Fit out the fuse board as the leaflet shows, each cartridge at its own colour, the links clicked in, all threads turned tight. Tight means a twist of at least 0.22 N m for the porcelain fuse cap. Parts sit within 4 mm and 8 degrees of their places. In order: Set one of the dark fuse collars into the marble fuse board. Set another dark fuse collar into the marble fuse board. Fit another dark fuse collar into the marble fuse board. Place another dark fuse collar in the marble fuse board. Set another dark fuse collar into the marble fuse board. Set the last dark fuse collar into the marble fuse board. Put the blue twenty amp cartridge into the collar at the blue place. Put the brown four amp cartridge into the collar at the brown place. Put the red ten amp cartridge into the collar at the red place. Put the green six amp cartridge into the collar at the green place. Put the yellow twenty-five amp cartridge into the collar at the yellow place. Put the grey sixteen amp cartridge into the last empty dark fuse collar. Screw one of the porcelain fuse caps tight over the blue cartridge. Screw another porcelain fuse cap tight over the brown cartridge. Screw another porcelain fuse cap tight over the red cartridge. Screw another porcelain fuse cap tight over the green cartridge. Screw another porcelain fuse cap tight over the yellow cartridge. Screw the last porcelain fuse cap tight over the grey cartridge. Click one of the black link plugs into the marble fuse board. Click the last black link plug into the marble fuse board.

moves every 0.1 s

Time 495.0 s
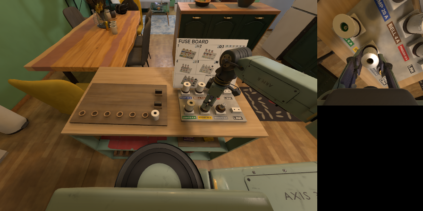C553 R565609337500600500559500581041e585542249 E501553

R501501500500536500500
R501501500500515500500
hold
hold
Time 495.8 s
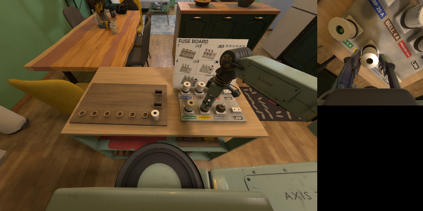C553 R565609337500600500560500580050e584540249 E501553

R499500500500442500500
R500499500500441500500
R500500500500440500500
R500500500500442500500
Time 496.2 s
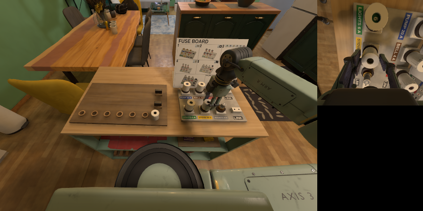C553 R565609337500600500481500598050e587548249 E501553

R500500500500442500500
R500500500500441500500
R500500500500442500500
R500500500500442500500e504517502
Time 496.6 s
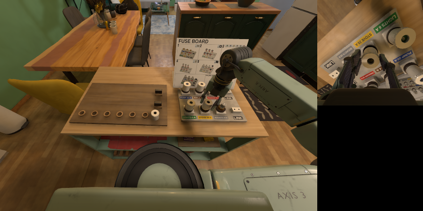C553 R565609337500600500420500559050e588554250 E501553

R500500500500442500500
R500500500500442500500
R500500500500441500500
R499500500500441500500
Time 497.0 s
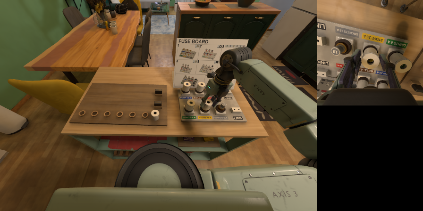C553 R565609337500600500404500471050e589560251 E501553

R500500500500441500500e500502501
R500500500500441500500e499495500
R500500500500442500500
R500500500500441500500
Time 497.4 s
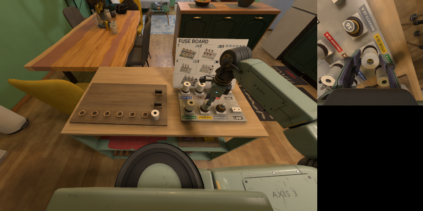C553 R565609337500600500459500409050e589561251 E501553

R500500500500440500500e500500500
R500500500500442500500e499493499
R500500500500442500500
R500500500500442500500
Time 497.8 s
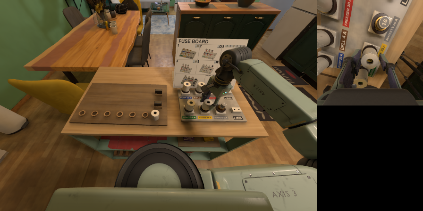C553 R565609337500600500540500408050e589561251 E501553

R500500501500442500500e500499500
R500500500500445500500e499492498
R500500500500464500500
R500500500500485500500
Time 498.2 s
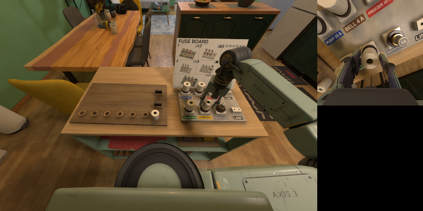C553 R565609337500600500586500449050e589560251 E501553

hold
hold
R500500500500506500487
R500500500500515500500
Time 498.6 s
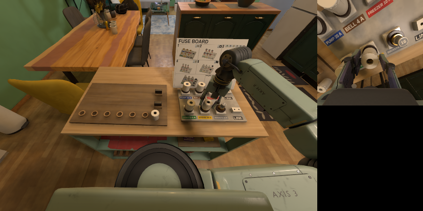C553 R565609337500600500584500445049e589560251 E501553

R500500500500533500500
R500500500500549500500
R500500500500559500500
R500500500500561500500
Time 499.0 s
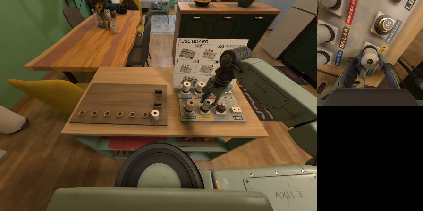C553 R565609337500600500529500404041e589556250 E501553

R500500500500561500494
R500500500500561500500e495480498
R500500501500562500500
R500500501500560500500
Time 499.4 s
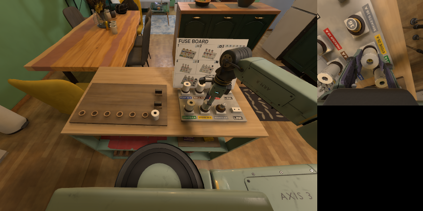C553 R565609337500600500445500416041e587549249 E501553

R500500501500561500500
R500500501500560500500e496488500
R500500501500560500500e500499500
R501500501500561500500
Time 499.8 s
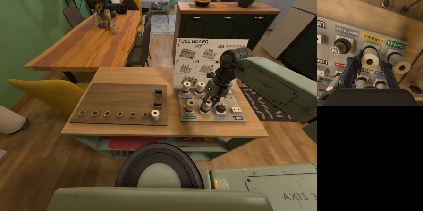C553 R565609337500600500401500487041e585545249 E501553

R501500501500560500500e501503501
R501500501500561500500e500501501
R501500501500560500500e501503501
R501500501500562500500e501503501
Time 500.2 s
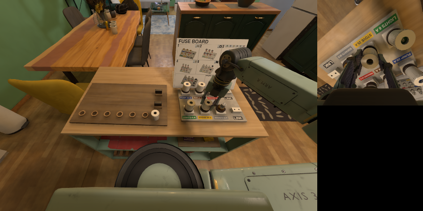C553 R565609337500600500426500567041e585544249 E501553

R501500501500562500500
R501500501500561500500e501503500
R502500500500561500500
R502500500500561500500e499498500
